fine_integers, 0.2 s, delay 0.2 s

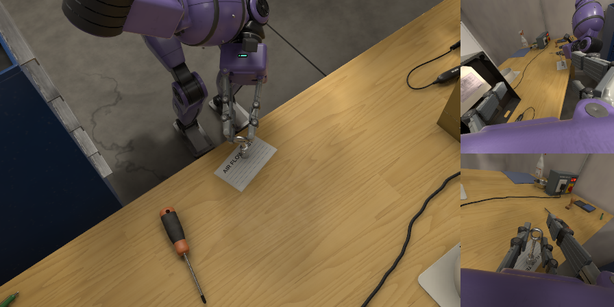R 618 -204 118, 71 -62 -34, -66 -75 0, 29. L 536 254 284, 48 -85 -20, -88 -47 -11, 128. Camera 1051 -440 841, -47 22 -85, 57 82 -10
61832,-20366,11834,21365,-8003,15061,2905,53606,25402,28410,17268,-11421,15039,12800

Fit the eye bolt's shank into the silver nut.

61055,-19667,11595,20361,-7571,16080,2247,53601,25422,28455,17263,-11428,15047,12800
